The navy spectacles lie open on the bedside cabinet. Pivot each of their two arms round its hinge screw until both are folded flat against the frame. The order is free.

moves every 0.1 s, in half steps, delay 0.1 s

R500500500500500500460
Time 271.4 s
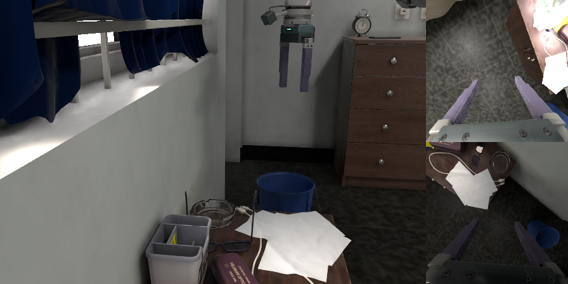C517 R548542497499600497462502593080e558478553 L618539371497600499414498551080e675476379

R485500487498498504460
R460500468493492510460
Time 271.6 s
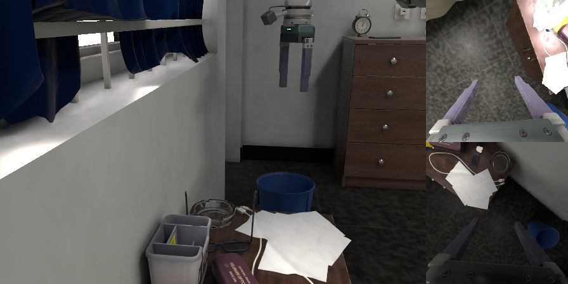C517 R547542496498600497462502592080e558479553 L618539371497600499414498551080e675476379

R428500444487486521500
R403500424482482529460
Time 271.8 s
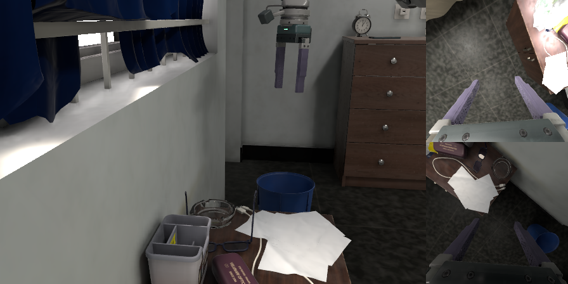C517 R543542493495600494459503591073e557480551 L618539371497600499414498551080e675476379

R388498411480480533466
R382498407480478533500
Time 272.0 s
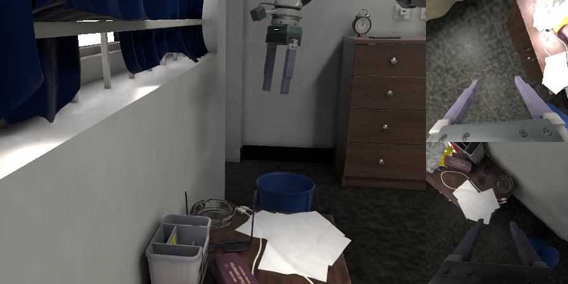C517 R530542482483598486451505587050e555486545 L618539371497600499414498551080e675476379

R380496405478478535500
R382496407478478535500
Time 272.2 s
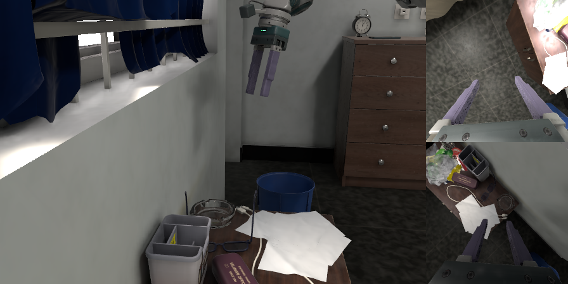C517 R519542473474594477444505583034e553489539 L618539371497600499414498551080e675476379

R382496407478478535500
R384494407478478535500
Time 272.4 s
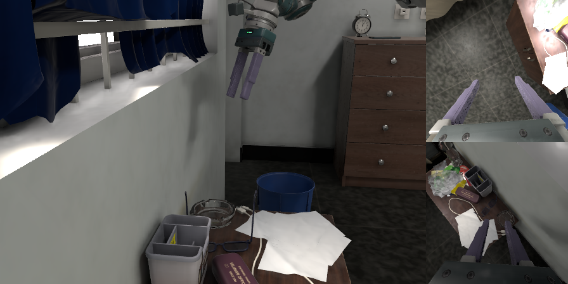C517 R510542466468590471439504579034e553490536 L618539371497600499414498551080e675476379

R397494416480482533500
R416494433484486527500
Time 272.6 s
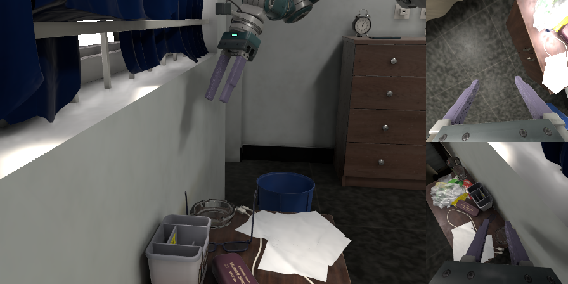C517 R499541457461584462433502574034e551492529 L618539371497600499414498551080e675476379

R445496457489490519500
hold
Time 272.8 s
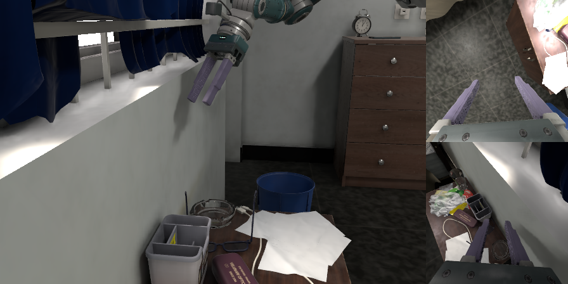C517 R491541451456578456430500571034e550492524 L618539371497600499414498551080e675476379

R494500496
hold
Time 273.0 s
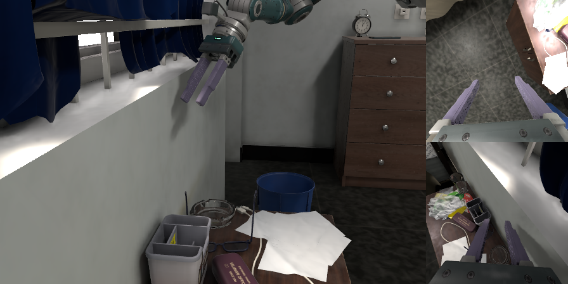C517 R490540449455577455429500570034e550492522 L618539371497600499414498551080e675476379

hold
R500502500
R500508500e504512500 L500506500e500506500
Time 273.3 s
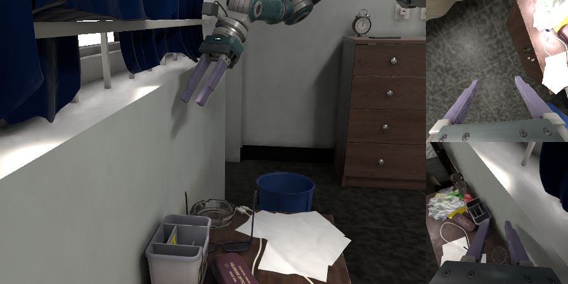C517 R489540449455577455429500570034e550492522 L618539371497600499414498551080e675476379

R500518500e504522498 L500518500e500518500
R500530500e502532500 L500530500e500530500
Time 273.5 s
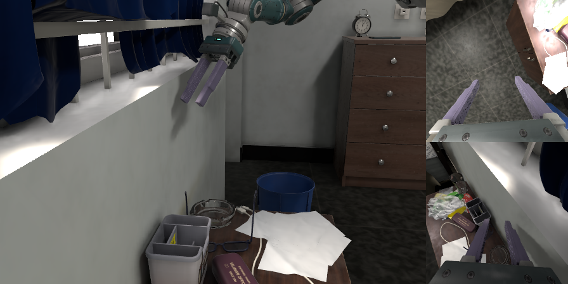C517 R490542449455577454429500570034e550494521 L618540371497600499414498551080e675478379

R500540500e500540500 L500540500e500540500
R500550500e500548500 L500550500e500548500
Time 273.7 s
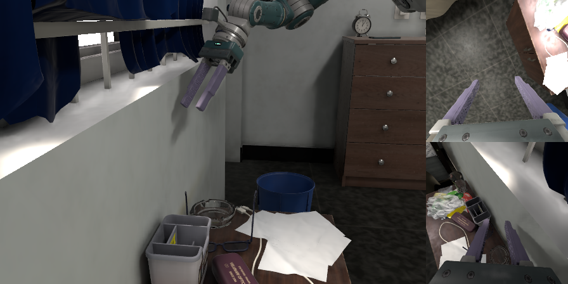C517 R490545449455577455429500570034e550498521 L618543371497600499414498551080e675481379

R500558500e502552498 L500560500e500552502
R500556500e502550500 L500556500e500550502
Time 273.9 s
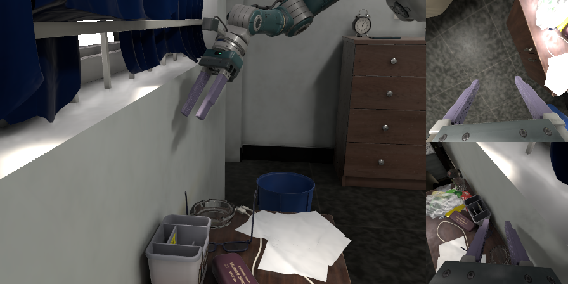C517 R489549449455577455429500570034e550501521 L618547371497600499414498551080e675484379

R500548500e500546500 L500548500e500546500
R500544500e500546502 L500544500e500544500
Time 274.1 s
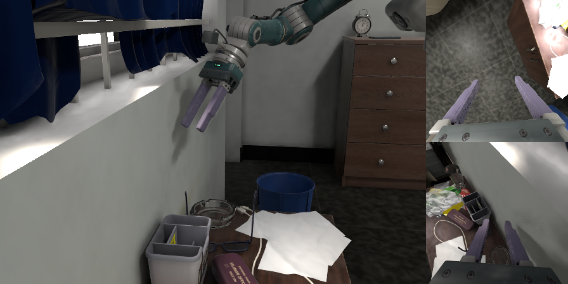C517 R490555449455577455429500570034e551506521 L618553371497600499414498551080e675489379

R500544500e500546500 L500544500e500546500
R500546500e500546500 L500546500e500548500
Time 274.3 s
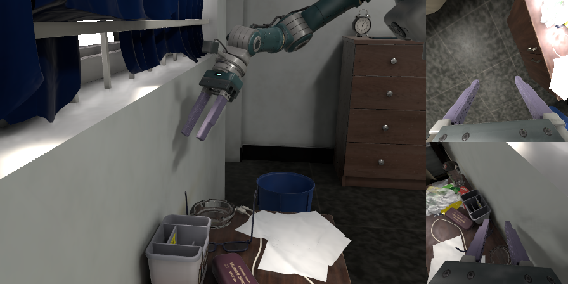C517 R490559449455577455429500570034e551510521 L618558371497600499414498551080e675493379

R500548500e500546500 L500546500e500548500
R500544500e500546500 L500544500e500546500
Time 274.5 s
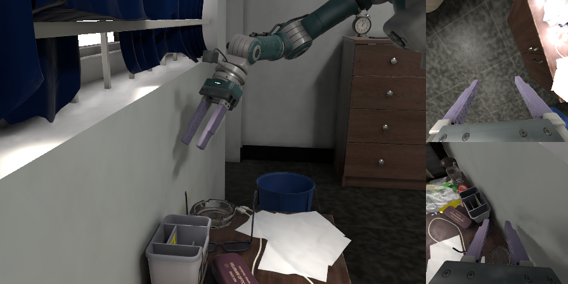C517 R490564449455577455429500570034e551515521 L618562371497600499414498551080e675498379

R500544500e500546500 L500544500e500544500
R500542500e500544500 L500544500e500544500
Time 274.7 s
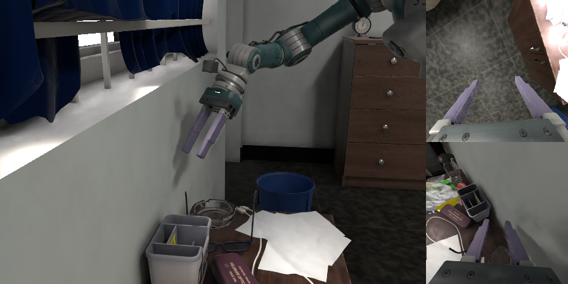C517 R489569450455577455429500570034e551520521 L618567371497600499414498551080e675503379

R500542500e500542500 L500544500e500542500
R500542500e500542500 L500542500e500544500
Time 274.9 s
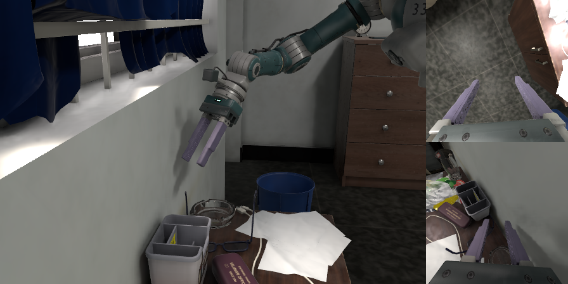C517 R490573449455577455429500570034e551524521 L618571371497600499414498551080e675507379

R500544500e500544500 L500542500e500542500
R500544500e500544500 L500544500e500544500
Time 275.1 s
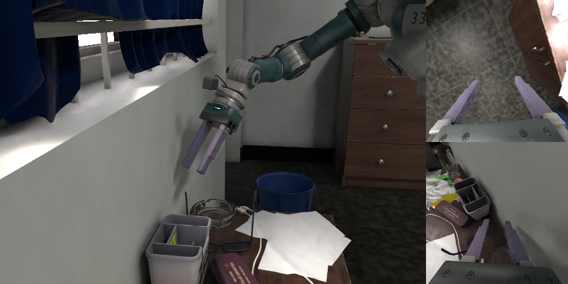C517 R490577449455577455429500570034e551528521 L618575371497600499414498551080e675512379

R500544500e500544500 L500544500e500544500
R500540500e500542500 L500542500e500544500
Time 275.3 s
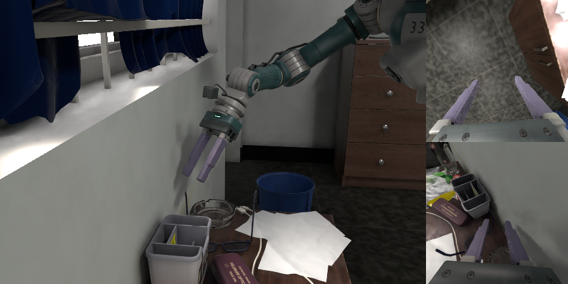C517 R490583449455577454429500570034e551535521 L618581371497600499414498551080e675518379

R500534500e498540502 L500534500e500540498
R500522500e498532502 L500524500e500532498
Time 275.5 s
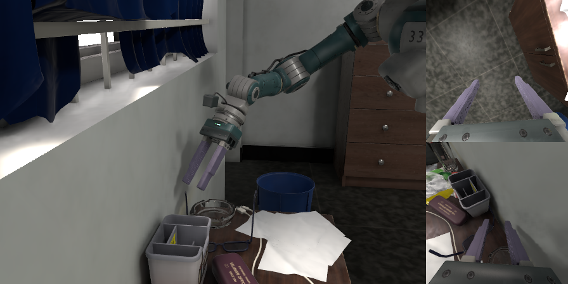C517 R490586449455577455429500570034e551537521 L618584371497600499414498551080e675520379

R500510500
hold
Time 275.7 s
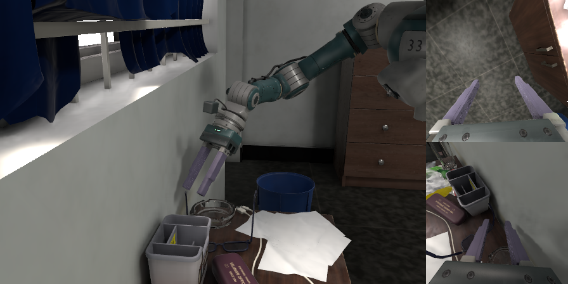C517 R490588449455577454429500570034e550541522 L618587371497600499414498551080e675524379

hold
hold
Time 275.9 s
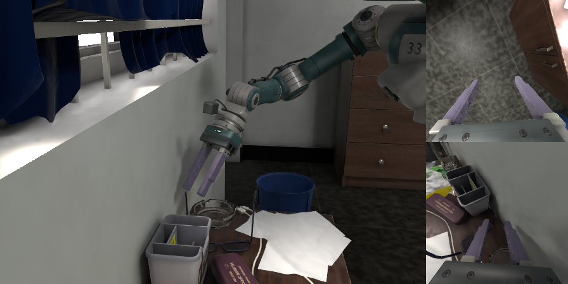C517 R489588450455577454429500570034e550541522 L618587371497600499414498551080e675524379

hold
R499518488500500500496
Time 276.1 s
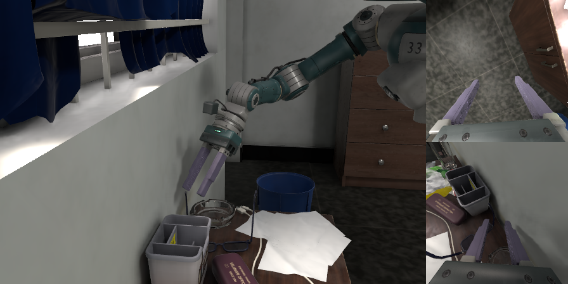C517 R490588449455577454429500570034e550541521 L618587371497600499414498551080e675524379

R495532478e494498474
R488540473e494498464 L500500500
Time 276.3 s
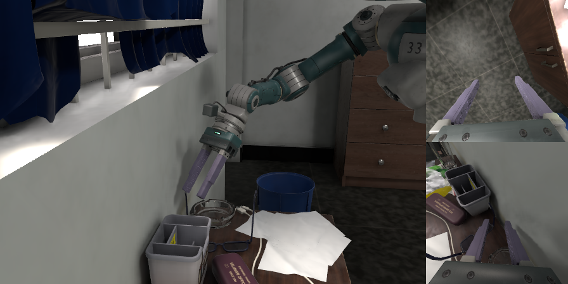C517 R489591448455577455429500570034e551541521 L618587371497600499414498551080e675524379

R485536477e494496462
R487532481500500500496e496498464
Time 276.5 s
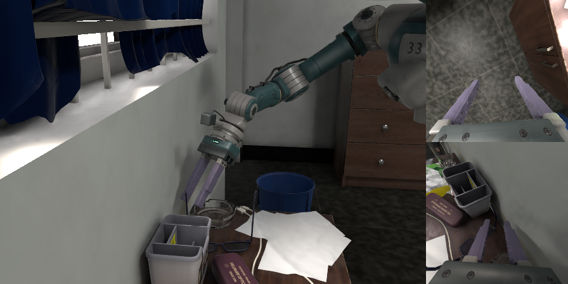C517 R488594445455577455429500570030e550541517 L618587371497600499414498551080e675524379

R489522489e496494474
R494510494500500500496e497496486
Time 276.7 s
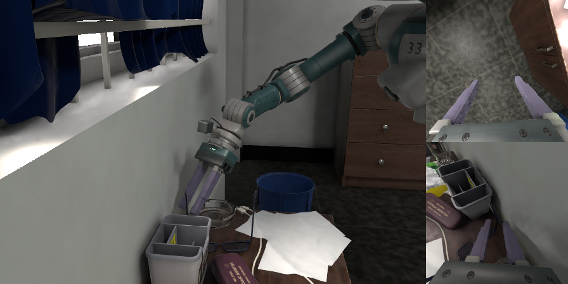C517 R487598443455577455429500570026e549540512 L618587371497600499414498551080e675524379

hold
hold
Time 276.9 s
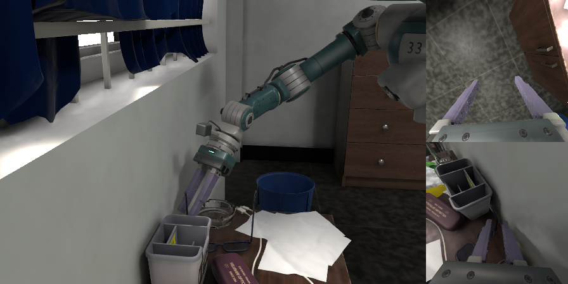C517 R486598443455577455429500570022e549540512 L618587371497600499414498551080e675524379

R500500500500500500496
hold
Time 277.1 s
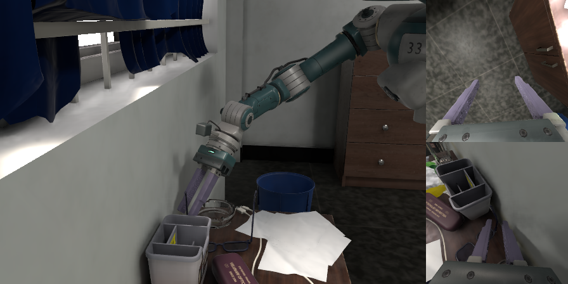C517 R486598443455577455429500570019e549540512 L618587371497600499414498551080e675524379

R500502500500500500496
hold
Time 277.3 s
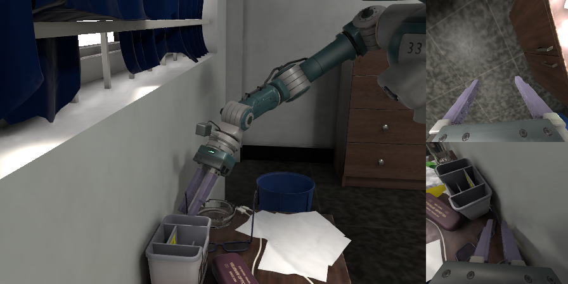C517 R486598443455577455429500570015e549540512 L618587371497600499414498551080e675524379

R500500500500500500496
hold
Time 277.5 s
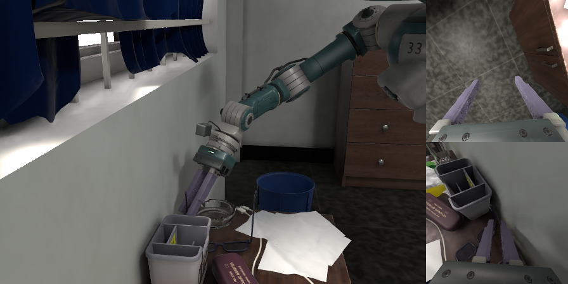C517 R486598443455577455429500570010e549540512 L618587371497600499414498551080e675524379

R500500500500500500497
R500500500
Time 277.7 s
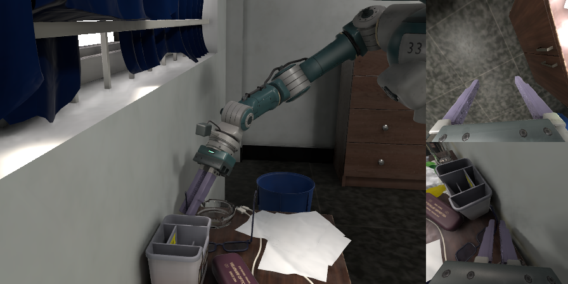C517 R486598443455577455429500570006e549540512 L618587371497600499414498551080e675524379

R500500500500500500497
hold
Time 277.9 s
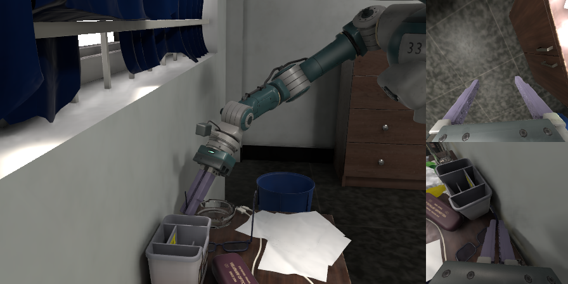C517 R486598443455577455429500570005e549540512 L618587371497600499414498551080e675524379

hold
hold
R508502500501500516500
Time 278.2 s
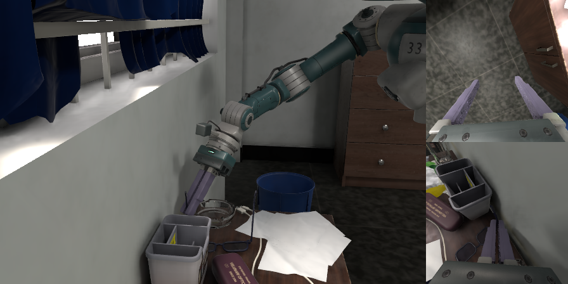C517 R486598443455577455429500570004e549540512 L618587371497600499414498551080e675524379

R518500501500500530505
R528502500498500540500
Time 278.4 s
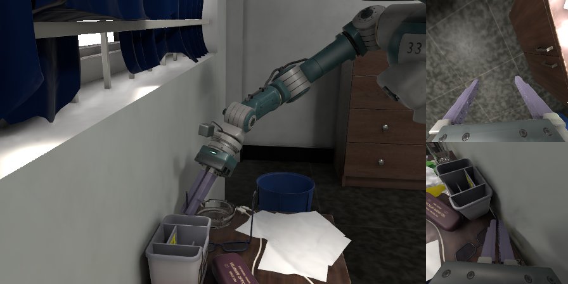C517 R487598443450574455429494570004e550541513 L618587371497600499414498551080e675524379

R528504500498500540500
R526506498501500542500
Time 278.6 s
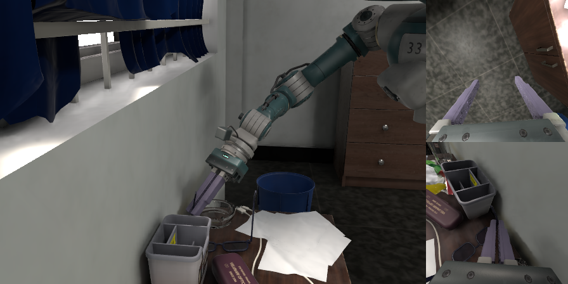C517 R489598444440566455431485571004e553545517 L618587371497600499414498551080e675524379

R524506499501500542500
R520506499500500538500
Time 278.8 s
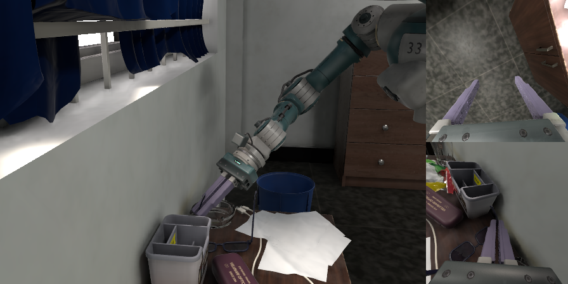C517 R492599443431556455434475571005e557550518 L618587371497600499414498551080e675524379

R516506499500500530512
R508504500499500518500
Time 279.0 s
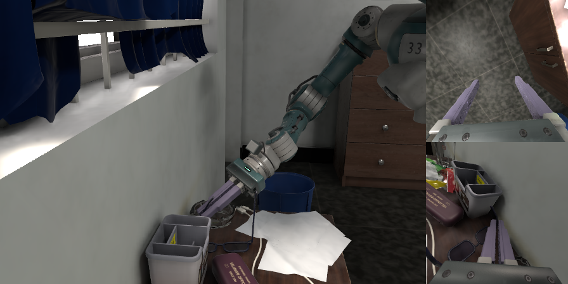C517 R494599443424547455437467571009e562554519 L618587371497600499414498551080e675524379

hold
hold
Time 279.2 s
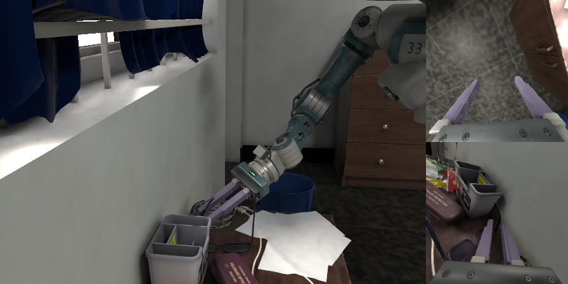C517 R495600443422543454439464571017e566557518 L618587371497600499414498551080e675524379

hold
R500500500
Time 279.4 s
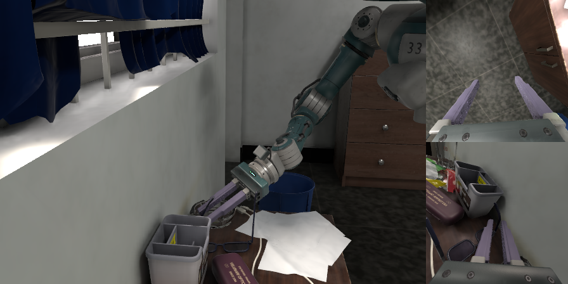C517 R495599443422543454439464571017e566557518 L618587371497600499414498551080e675524379

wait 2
R507502512502498494500
R511504521503498486496
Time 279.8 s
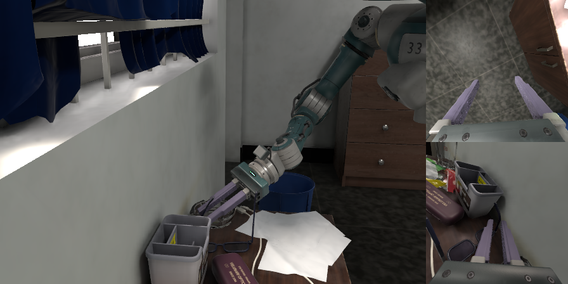C517 R495600443422543454439464571017e566557518 L618587371497600499414498551080e675524379

R508504528505498478500
R498500528504498472500
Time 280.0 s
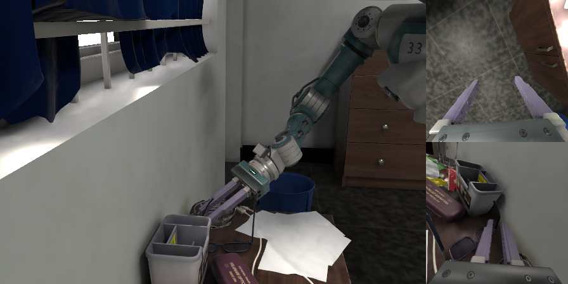C517 R496600445424546454437466570017e565555521 L618587371497600499414498551080e675524379

R482492529504496470500
R472488528506496470500
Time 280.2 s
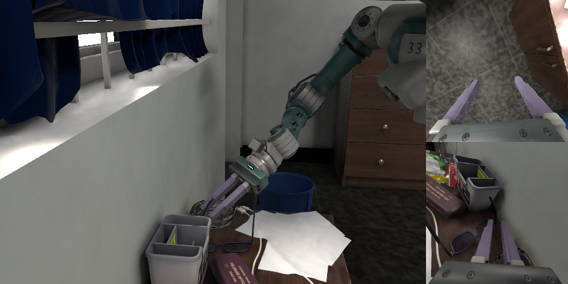C517 R496600448429554455434471569017e561552524 L618587371497600499414498551080e675524379

R464484506506496470497
R465484480504498468500
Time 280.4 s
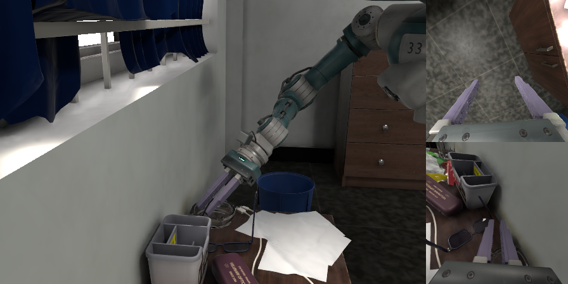C517 R492599451437564455429478567009e554545525 L618587371497600499414498551080e675524379

R470484464504498468497 L500500498
R478488463504498468500
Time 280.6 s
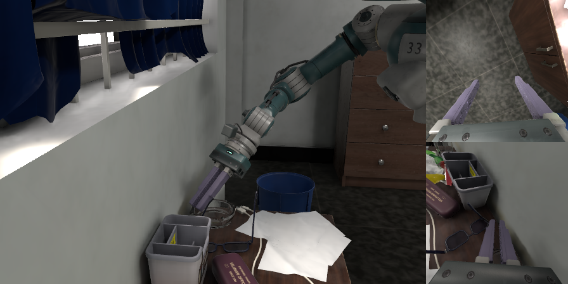C517 R488597449445570455427485567005e550540520 L618587371497600499414498551080e675524379

R494496468504496468497
R512504473504496470500
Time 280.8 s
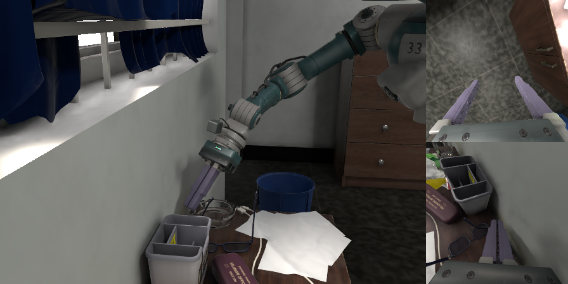C517 R486596445453577456425492566000e547537514 L618587371497600499414498551080e675524379

R529510486e493488482
R538516498502500492500
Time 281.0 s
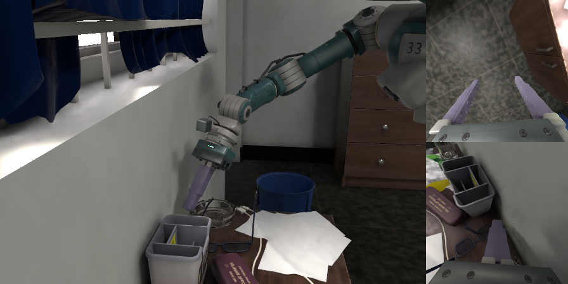C517 R488596443462582457424499564000e546536511 L618587371497600499414498551080e675524379

R546526505
R552534503
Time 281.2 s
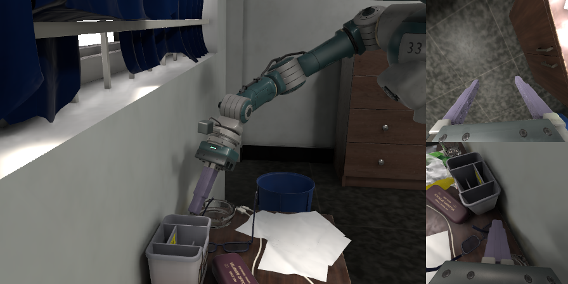C517 R492598443463582457424499565000e547536513 L618587371497600499414498551080e675524379

R548540499
R538544500
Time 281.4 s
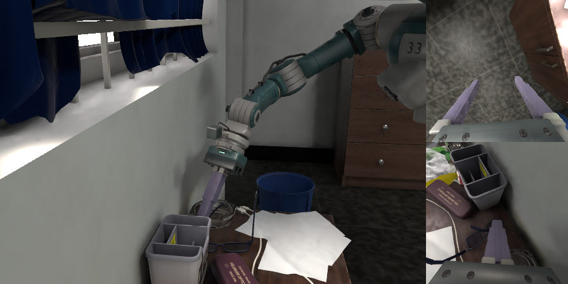C517 R497601443463582457424499565000e548539515 L618587371497600499414498551080e675524379

R526544500
R518542501
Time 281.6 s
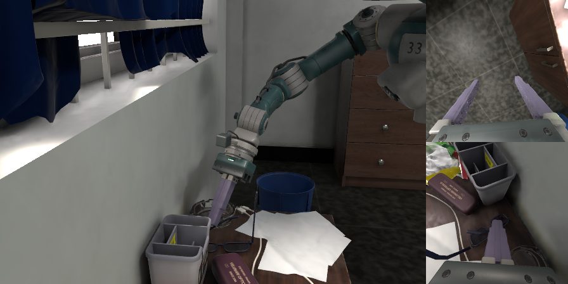C517 R501606443463582457424499565000e550541515 L618587371497600499414498551080e675524379

R510534499
R506524500
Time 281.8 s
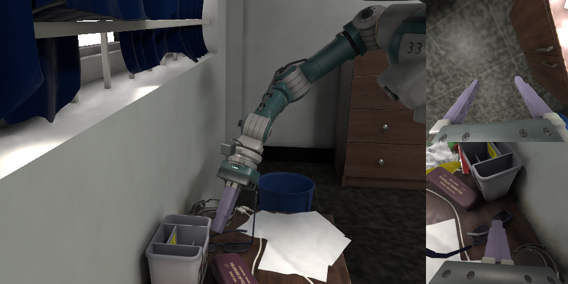C517 R502609443463582457424499565000e550542515 L618587371497600499414498551080e675524379

R502516500
R500510500
